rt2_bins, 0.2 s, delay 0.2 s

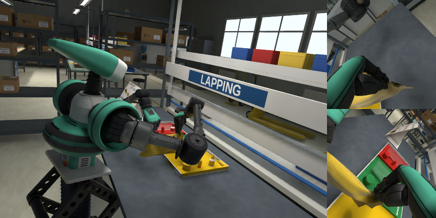R 517 -87 1030, 7 2 -100, 16 99 4, 0, tips 16 39 126, 25 50 126, 4 47 125, -10 43 56, -22 42 51. L 332 -52 1030, 5 0 -100, 10 100 0, 0, tips 16 -43 126, 25 -53 126, 7 -52 126, -10 -43 56, -22 -41 51. Base. Camera -373 -892 1491, 66 70 -27, 75 -66 11

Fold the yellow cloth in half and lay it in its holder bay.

0 140 112 129 128 121 121 254 128 128 128 128 128 128 128 128 128 128 128 128 128 128 128 141 113 129 128 124 128 255 128 128 128 128 128 128 128 128 128 128 128 128 128 128 128 128 128 128
